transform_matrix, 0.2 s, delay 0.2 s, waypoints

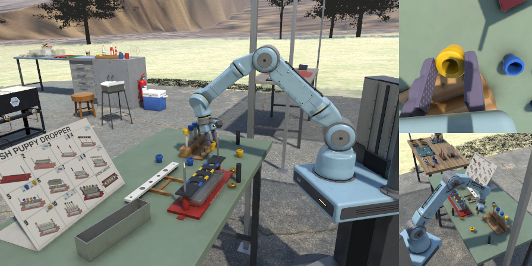R 526 -233 102, -16 19 -97, 77 64 0, 33. Camera 798 1012 596, -17 -93 -33, -98 19 -2
matrix: -0.622 0.766 -0.164 0.526 0.741 0.643 0.194 -0.233 0.254 -0.001 -0.967 0.102; gripper: 0.033

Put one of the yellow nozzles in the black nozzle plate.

matrix: -0.620 0.767 -0.168 0.580 0.740 0.642 0.203 -0.161 0.263 0.002 -0.965 0.132; gripper: 0.025
